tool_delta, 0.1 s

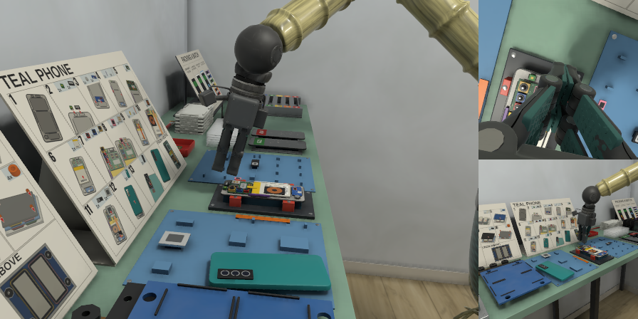R -14 274 735, -22 98 1, 7 0 100, 0. Camera 338, 1 34 94, 100 -4 0

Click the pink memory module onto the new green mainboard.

R501505495506503486500
